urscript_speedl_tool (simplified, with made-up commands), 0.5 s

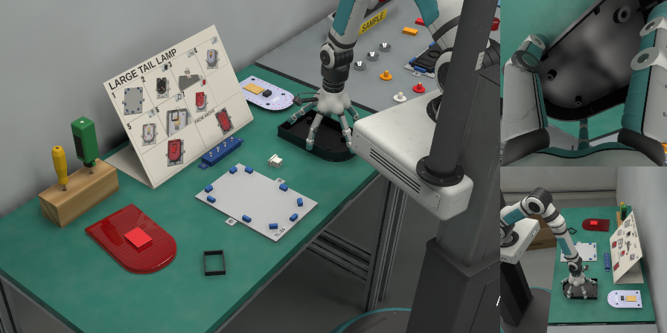R 240 1108 1569, 0 100 0, 66 0 75, 156, tips 0 -86 147, 111 -36 131, 50 69 147, -50 69 147, -111 -36 131. Base. Camera 1140, 1 62 79, 100 -2 0

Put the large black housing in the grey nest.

speedl(in_tool([0.000, 0.000, 0.000, 0.00, 0.00, 0.00]), a=5)
rq_move(29)
set_thumb([0.000, 0.021, 0.005])
set_index([-0.003, 0.001, 0.002])
set_middle([-0.013, -0.018, 0.006])
set_ring([0.016, -0.021, 0.004])
set_little([0.003, 0.001, 0.002])
set_base([0.000, 0.000, 0.000])
